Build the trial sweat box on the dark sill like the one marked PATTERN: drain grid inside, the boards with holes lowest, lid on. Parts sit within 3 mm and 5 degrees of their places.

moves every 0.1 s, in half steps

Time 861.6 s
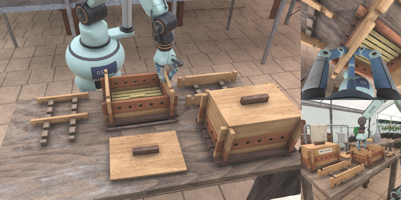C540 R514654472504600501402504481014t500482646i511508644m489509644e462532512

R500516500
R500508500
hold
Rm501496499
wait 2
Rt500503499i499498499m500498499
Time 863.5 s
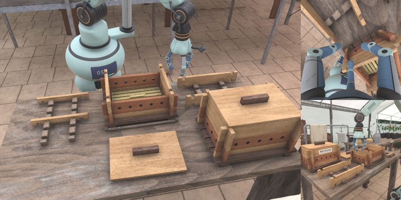C540 R532649484502600500423502437059t500462647i533519646m467519646e470534517

R548520530498462499500
R546520529500462500500
R546520529500464500500
R545520531500462500500
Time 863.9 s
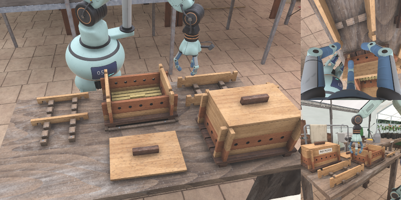C540 R543654491501600500444501417059t500462647i533519646m467519646e478539518

R545520531500462500500
R546520529499464498500
R546520529499464498500
R545520531500462500500
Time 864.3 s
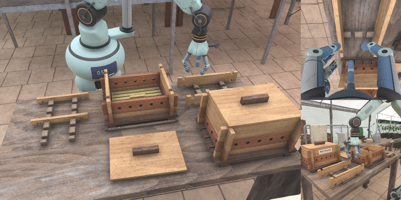C540 R553658498502600500470500405059t500462647i533519646m467519646e485544520

R547520532500462500500
R550520530498464499500
R550522530498464499500
R545520531500466500500
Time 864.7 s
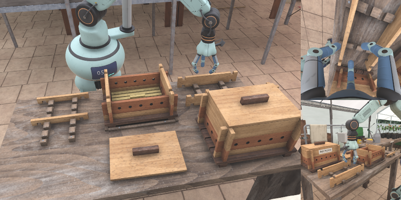C540 R562662504501600499495499400059t500462647i533519646m467519646e493552523

R542522528500468500500
R533530522498476499500
R523534515498484499500
R512522508501492498500
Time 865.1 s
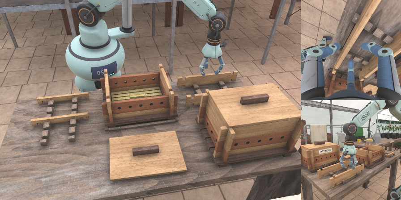C540 R571669510501600498517498402059t500462647i533519646m467519646e499559525

hold
R498500499500500500500
hold
hold
hold
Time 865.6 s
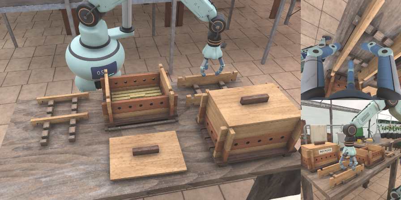C540 R572670510501600499518498402059t500462647i533519646m467519646e500560525

R502520499t500512500i490494500m510494500
R502538499502500501500
R502538501t500512500i490494500m510494500
R502526501t500512500i490494500m510494500
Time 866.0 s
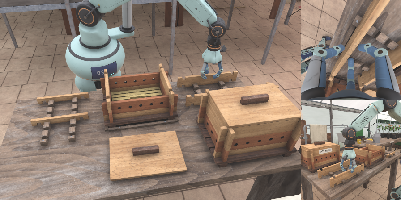C540 R572676510500600499518499402038t500474647i524514646m476514647e502563525

R500514500t500512500i490494500m510494500
Rt500505500i491495500m509495500
Ri495497500m505497500
Rt500504499i498499499m502498499
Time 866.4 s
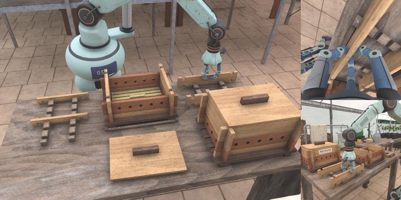C540 R572678510501600499518499402020t500482647i515509647m485509647e503564524

Rt500509497i496497497m504497497
Rt500510496i494495496m506495496
Ri495494496
R500496500m504494497
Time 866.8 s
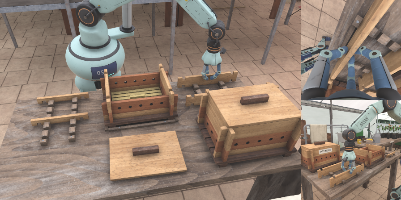C540 R572678510501600499518499402015t500483647i512509645m488509646e503564524

R500482500i497494497
R500466500i498494498m502494497
R500446500
R500430500
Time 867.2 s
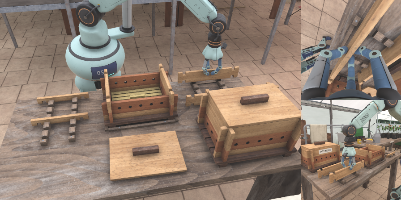C540 R572671510501600499518499402015t500483647i512509645m488509645e500560525

R496414499i499494499m501494499
R492406498i496496498m504496498
R478404496
R461410491
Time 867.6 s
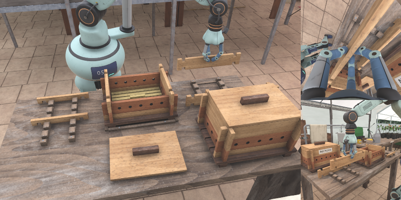C540 R569648509501600499518499402014t500483647i511509645m489509645e493549527

R440426485
R422442480501500502500
R411462477
R403478475
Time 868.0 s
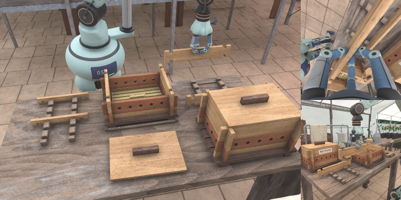C540 R551637505501600500518500402014t500483647i511509645m489509645e478536526

R401488475502500501500
R401494475
R401496476501500502500
R401496476i497494498m503494498
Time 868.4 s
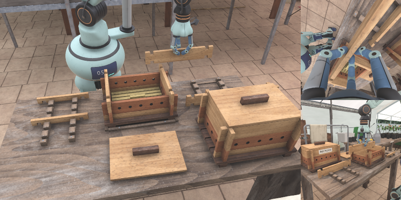C540 R529636499501600501519501402014t500483647i511509645m489509645e463527526

R403496475501500502500
R403496475
R401496475502500501500
R403496477
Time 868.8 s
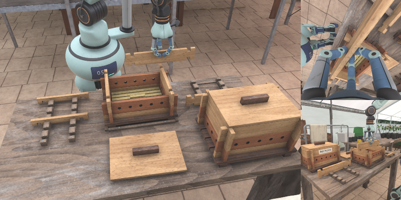C540 R510636495501600502519502402014t500483647i511509645m489509645e449521528

R403494477501500502500
R401494475
R409496477
R419500479501500502500
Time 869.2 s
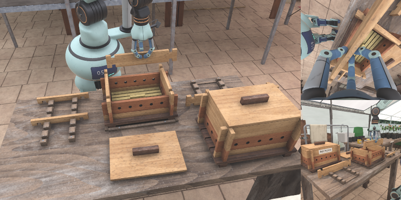C540 R486635489500600503519503402013t500483647i511509645m489509645e438518533

R440512485
R463522490
R485518496
R496506499i498494498m502494498
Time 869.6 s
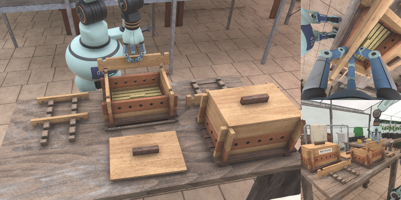C540 R479638487499600504519504402013t500483647i511509645m489509645e436517533

hold
hold
hold
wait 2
R500506500
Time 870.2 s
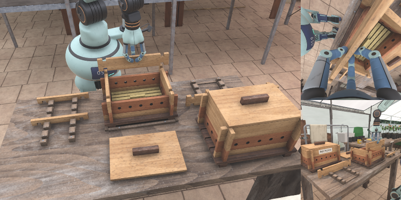C540 R479638487499600503519504402014t500483647i511508645m489508645e436517533

R498516499502498499500
R498526501
R499530502
R500530500
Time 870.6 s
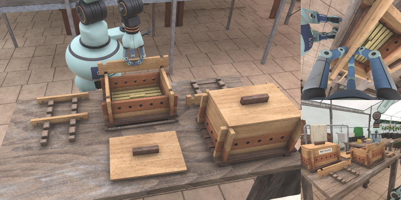C540 R479643487500600505520505402014t500483647i511508645m489508645e439518530

R500528500
R500522500
R500516500t500508497i499494498m501494498
R500508500
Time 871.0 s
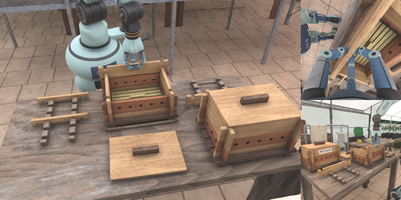C540 R479649487500600505520505402014t500483647i511508645m489508645e442520527

hold
hold
hold
hold
Rt500504498i500497499m501497499
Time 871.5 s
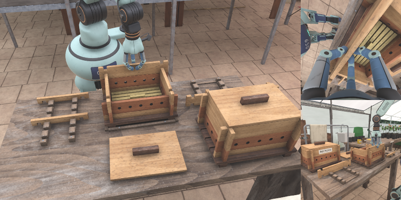C540 R479649487500600505520505402014t500482648i511508645m489508645e442520526

R500494500t500501500i500500501m501500500
R500474500t500498500i502501500m498501500
R504450499t500496500i504502500m496502500
R519432499t500490499i510505500m489505501
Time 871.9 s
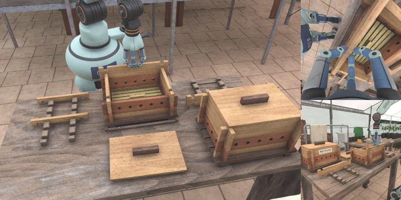C540 R479643487500600504520504402018t500480648i513509645m488509645e439518530

R538430496t500480499i520510501m480510502
R565460489t500485499m483509501
R591494486500500500500
R604514483498500499500
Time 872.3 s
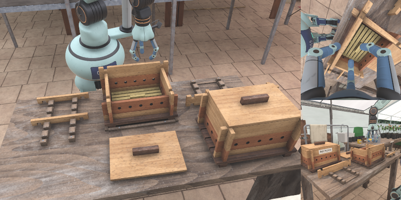C540 R493634485500600504519504402056t500462647i531518646m470518646e442519529

R604524485m498501500
R599528486
R602528485498500499500
R600528484
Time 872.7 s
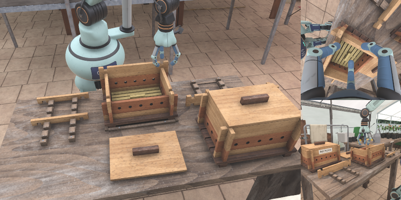C540 R512639483499600503519503402059t500462647i532519646m468519646e457526521

R602530485497500497500
R602528485
R602528485
R602528485499502498500
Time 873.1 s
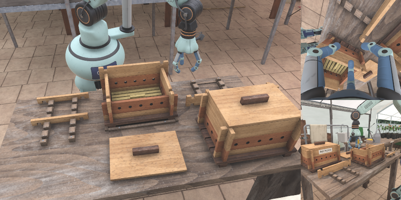C540 R538645479499600502519502402059t500462647i533519646m468519646e473538515

R602528485497500497500
R600528484
R602530485
R598534484498502499500
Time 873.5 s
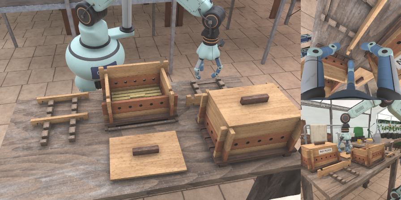C540 R557650476500600501519501402059t500462647i533519646m468519646e489554511

R596540485496500499500
R576554488497500497500
R554566492
R531566494
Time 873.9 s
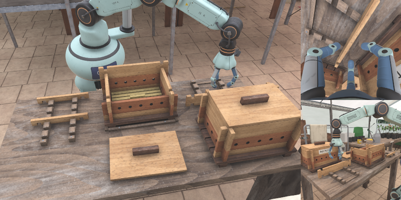C540 R577662473500600499518499402059t500462647i533519646m468519646e501576509

R513554497
R504532499
hold
hold
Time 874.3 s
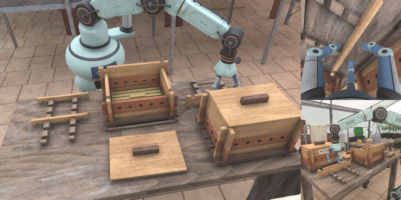C540 R579670473501600499518499402059t500462647i533519646m468519646e503581509

hold
hold
R498522499t500512500i490494500m510494500
R496540499
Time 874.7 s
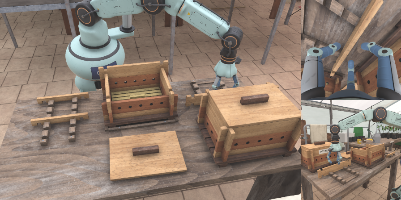C540 R579671473501600499518499402055t500464647i531518646m470518646e503582509

R498540499t500513500i490494500m510494500
R500526500t500513500i490494500m510494500
R500514500t500512500i490494500m510494500
Rt500506500i491495500m509495500
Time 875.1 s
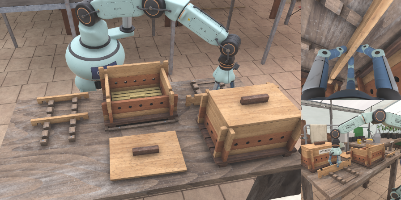C540 R578678473501600499518499402024t500482647i518510647m482510647e504585508

Rt500500499i495497500m504497500
Rt500504498i498498499m501498499
Rt500509496i496497497m504496497
Rt500511496i495496496m506495496
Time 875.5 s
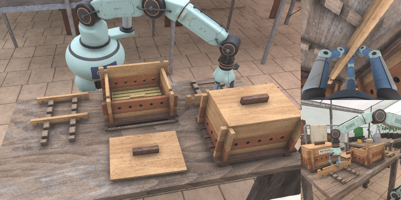C540 R578678473501600499518499402018t500482647i514509647m486509647e504585508

Ri495495496
R500496500t500508497i497494498m505494497
R500482500i498494498m503494497
R500464500
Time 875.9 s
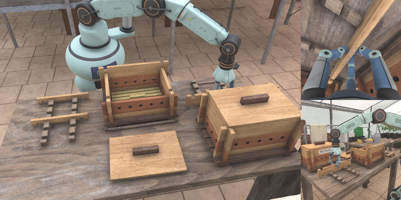C540 R578677473501600499518499402015t500483647i512509645m488509645e504584508

R500446500
R500430500i499494498m501494498
R498414499
R492404498
